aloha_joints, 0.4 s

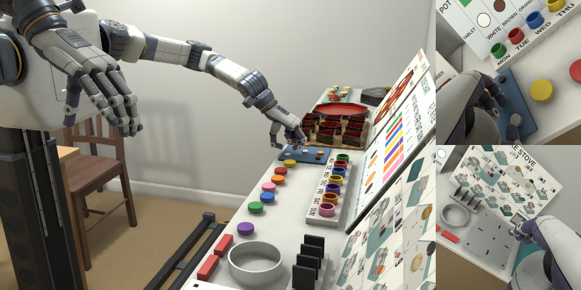R joints 85 80 -59 126 -101 86 -136, 461 -333 301, 0 0 -100, 100 0 0, 96, tips 15 -12 123, 21 106 124, 4 106 125, -13 107 122, -28 104 102. L joints 56 65 -73 102 44 -50 50, 581 340 27, 4 0 -100, -100 0 -4, 15, tips 17 -26 106, 17 -68 108, 6 -44 74, -10 -40 66, -21 -39 59. Torso joints 687. Base. Camera 848 -796 459, -38 87 -33, 92 38 -5
[0.978, 1.140, -1.273, 1.785, 0.770, -0.869, 0.866, 0.16, 0.017, -0.026, 0.106, 0.017, -0.068, 0.108, 0.006, -0.044, 0.074, -0.010, -0.040, 0.066, -0.021, -0.039, 0.059, 1.492, 1.396, -1.026, 2.196, -1.765, 1.499, -2.369, 1.00, 0.015, -0.012, 0.123, 0.021, 0.106, 0.124, 0.004, 0.106, 0.125, -0.013, 0.107, 0.122, -0.028, 0.104, 0.102, 0.687, 0.000, 0.000, 0.000]

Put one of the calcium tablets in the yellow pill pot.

[0.954, 1.127, -1.277, 1.764, 0.744, -0.845, 0.877, 0.16, 0.017, -0.025, 0.106, 0.017, -0.068, 0.108, 0.006, -0.044, 0.073, -0.010, -0.040, 0.066, -0.021, -0.039, 0.059, 1.492, 1.395, -1.027, 2.195, -1.766, 1.500, -2.369, 1.00, 0.015, -0.012, 0.123, 0.021, 0.106, 0.124, 0.004, 0.106, 0.125, -0.013, 0.107, 0.122, -0.028, 0.104, 0.102, 0.687, 0.000, 0.000, 0.000]
